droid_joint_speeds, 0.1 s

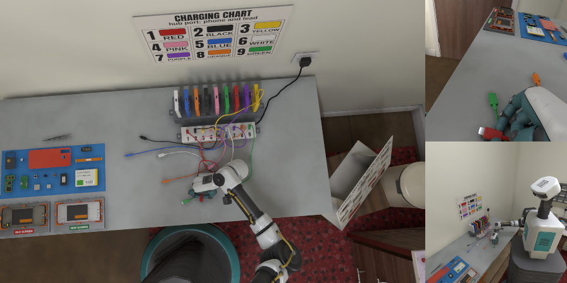R joints -9 42 94 89 -76 -47, 290 -302 817, -33 32 -89, 65 76 4, 1, tips 18 36 105, 18 60 107, 7 44 63, -10 41 56, -22 41 51. Torso joints 430. Base. Camera 262 -350 2091, 14 -9 -99, -56 -83 -1

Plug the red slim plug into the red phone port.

[-0.03, 0.07, 0.08, 0.05, 0.03, 0.06, 1.00, 0.000, 0.000, 0.000, 0.000, 0.000, 0.000, 0.000, 0.000, 0.000, 0.000, 0.000, 0.000, 0.000, 0.000, 0.000, 0.000, 0.000, 0.000, 0.00]
